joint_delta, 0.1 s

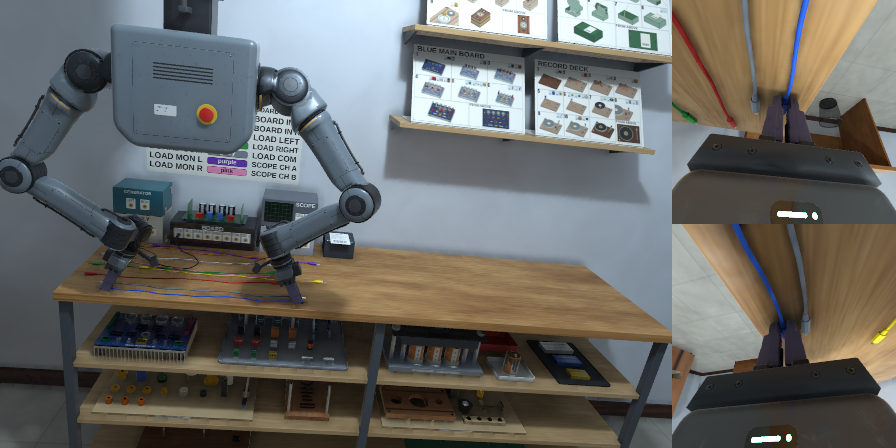R joints -24 42 -58 108 58 -79 105, 101 -320 817, -2 -42 -91, 100 -5 0, 10. L joints 1 40 -92 105 67 -90 113, 113 256 817, 1 43 -90, -100 2 0, 10. Torso joints 605. Base. Camera -1291 -240 1549, 94 -12 -32, -9 -99 11

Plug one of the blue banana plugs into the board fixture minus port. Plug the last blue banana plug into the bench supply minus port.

R499499502499498501500490 L495498505497499503497490 B500500500
